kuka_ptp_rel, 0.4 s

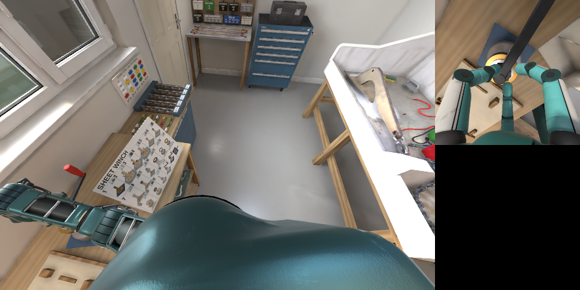R joints -57 46 69 9 -70 161, 406 521 225, 11 6 -99, -25 -96 -9, 29, tips 0 -21 152, 20 12 152, -22 12 152. Torso joints 749. Base. Camera 98 -24 832, 53 -19 -83, -33 -94 0

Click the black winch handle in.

PTP_REL {A1 -1.93, A2 1.22, A3 -3.35, A4 -0.29, A5 -0.40, A6 2.61}
GRIP(15.4)
SET_thumb({thumb_x 0.0, thumb_y 6.5, thumb_z 0.0})
SET_index({index_x -4.5, index_y -2.6, index_z 0.1})
SET_middle({middle_x 4.8, middle_y -2.2, middle_z -0.1})
